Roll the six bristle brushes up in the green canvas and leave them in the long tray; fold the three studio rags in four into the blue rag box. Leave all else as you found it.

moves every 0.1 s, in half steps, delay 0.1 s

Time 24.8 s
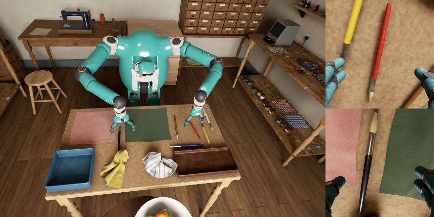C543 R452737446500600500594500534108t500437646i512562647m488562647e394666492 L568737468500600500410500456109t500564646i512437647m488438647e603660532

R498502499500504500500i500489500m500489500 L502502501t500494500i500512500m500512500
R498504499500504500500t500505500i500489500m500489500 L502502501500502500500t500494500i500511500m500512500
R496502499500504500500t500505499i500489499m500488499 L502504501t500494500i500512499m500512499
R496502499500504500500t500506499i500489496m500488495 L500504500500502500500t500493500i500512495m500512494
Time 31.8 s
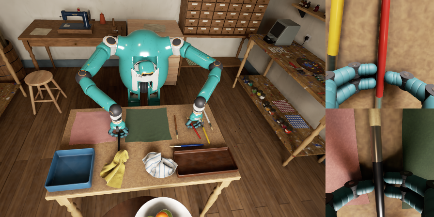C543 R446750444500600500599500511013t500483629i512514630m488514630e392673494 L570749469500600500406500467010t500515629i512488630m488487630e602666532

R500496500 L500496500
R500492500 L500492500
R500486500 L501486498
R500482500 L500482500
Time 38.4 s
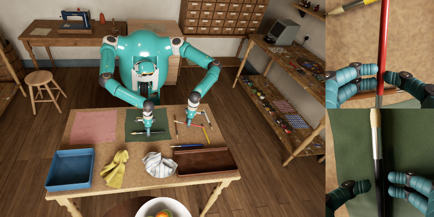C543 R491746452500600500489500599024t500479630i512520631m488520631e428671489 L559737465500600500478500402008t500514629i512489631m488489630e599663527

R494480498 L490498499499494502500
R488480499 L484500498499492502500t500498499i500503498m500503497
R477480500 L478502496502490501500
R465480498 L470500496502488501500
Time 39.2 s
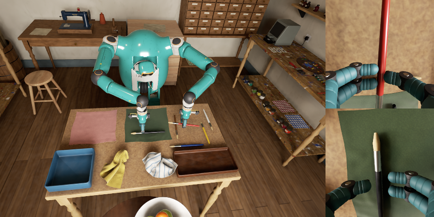C543 R480736451500600499489501599024t500479630i512520631m488520631e413665487 L548737464500600500495500400008t500514630i512490630m488490629e593663521

R444484499 L450500492500486500500
R444484499 L450500492500486500500
R449486498 L450500492500490500500
R452490499 L452500493500492500500
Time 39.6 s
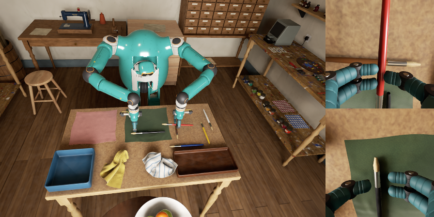C543 R469733451500600500489500599024t500479630i512520631m488520631e405663488 L538737462500600500504500400008t500514630i512490630m488490629e588665517

R456492500 L452502493
R460492501 L450502492500498500500
R460492501 L446502491500498500500t500497499i500502499m500502499
R458492500 L444502492500498500500
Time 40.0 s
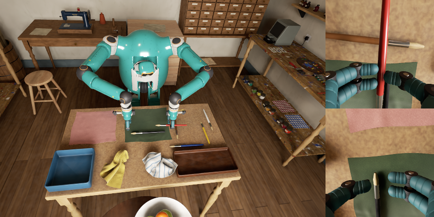C543 R459731451500600500489500599024t500479630i512520631m488520631e396662490 L528737461500600500508500400008t500514630i512490630m488490629e581666513

R458494502e465486513 L440504491
R459494505 L440506491500498500500
R460494503 L440506491
R462496504 L441508494499498502500
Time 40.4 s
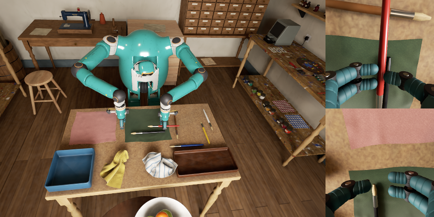C543 R450729452500600500489500599024t500479630i512520631m488520631e389659493 L515738459500600500510500400008t500514630i512490630m488489629e571667508

R463496504 L444506492
R466494503 L446506491
R470496502 L452508493500498500500
R476498504 L460510495
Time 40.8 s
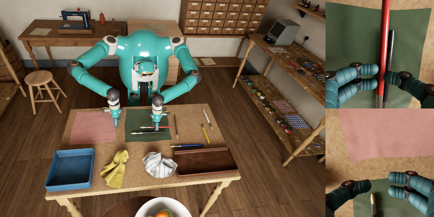C543 R442728452500600500489500599024t500479630i512520631m488520631e381658497 L501739457500600499511500401008t500514630i512490630m488489629e558669504

R480498503 L468508495
R487498501 L476508497
R490500499 L484510498
R494502500 L490512499
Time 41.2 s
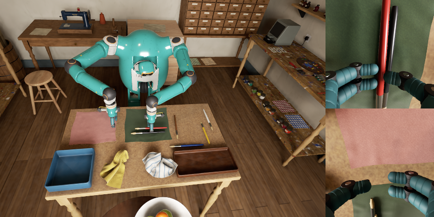C543 R438728453500600500489500599024t500479630i512520631m488520631e379658498 L496741457500600499511499401008t500514630i512490630m488489629e554670503

R496500499 L492514500
R496500499 L492514500
L494512498
R498500499 L496510499
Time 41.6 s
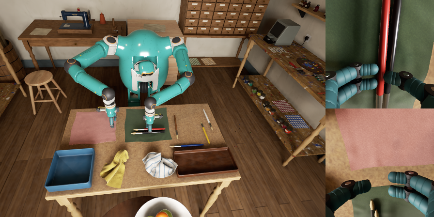C543 R437728453500600500489500599024t500479630i512520631m488520631e378658499 L493744456500600499511499401008t500514630i512490630m488489629e551672503

L498506499
hold
hold
L500502500m500502500
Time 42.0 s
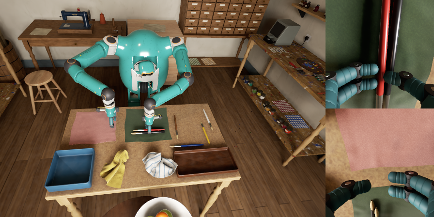C543 R437728453500600500489500599024t500479630i512520631m488520631e378658499 L493745456500600499511499401008t500514630i512490630m488489629e550673503

Lt500499500i500501500m500501500
Lt500501500i500499500m500499500
L499502502t500503500i500498500m500498500
Lt500504500i500496500m500496500
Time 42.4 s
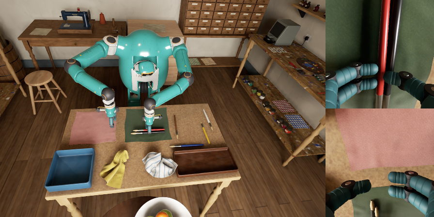C543 R437728453500600500489500599024t500479630i512520631m488520631e378658499 L493745456500600499511499401008t500514630i512489630m488489630e550673503

Lt500505501i500495500m500495500
Lt500507501i500493500m500494500
Lt500507501
Lt500507501m500496500
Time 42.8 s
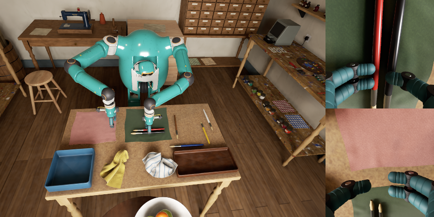C543 R437728453500600500489500599024t500479630i512520631m488520631e378658499 L493745457500600499511499401016t500518629i512485630m488484630e551673503

Lm500498501
hold
hold
L504494499
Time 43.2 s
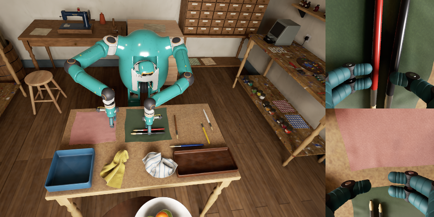C543 R437728453500600500489500599024t500479630i512520631m488520631e378658499 L493745457500600499511499401025t500523629i512481630m488481631e551673503

L506486500502502501500t500501502
L509482498t500499501
L511478499500504500500t500497500
L512480501
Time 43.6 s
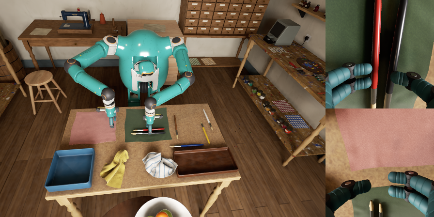C543 R437728453500600500489500599024t500479630i512520631m488520631e378658499 L494743456500600500510500401026t500524630i512481630m488481631e552671503

L514484502500504500500t500498499
L518490501500506500500
L523494500500510500500
L529496500500514500500
